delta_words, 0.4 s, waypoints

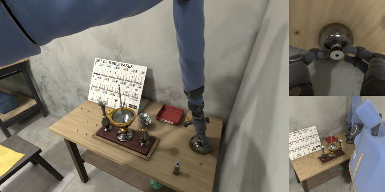R 316 712 649, 30 95 6, 3 -8 100, 44, tips 0 -34 159, 15 32 160, -15 32 160. Base. Camera 1493, -1 54 84, 100 2 0

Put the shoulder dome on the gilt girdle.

R right 1 tipaway 0 close 15t500507500i500491500m500491500 B500500500
